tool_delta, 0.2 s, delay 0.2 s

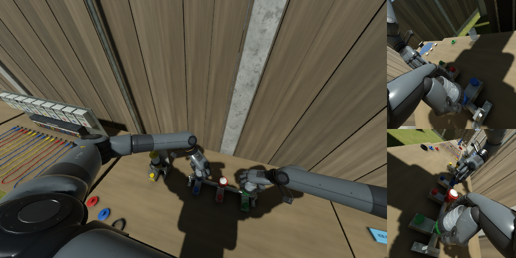R 283 655 275, 1 100 2, -89 0 46, 53, tips 17 12 123, 27 81 124, 6 82 125, -15 76 121. L 30 656 352, 1 100 0, -78 1 63, 53, tips 16 -14 124, 27 -82 125, 6 -84 125, -15 -76 121. Base. Camera 777, 0 68 73, 100 0 0

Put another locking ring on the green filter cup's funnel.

R499500500500500502485t502516498i499489499m500495499r500501500 L499501501500500601485t501485498i499509499m500509499r500500500 B500500500
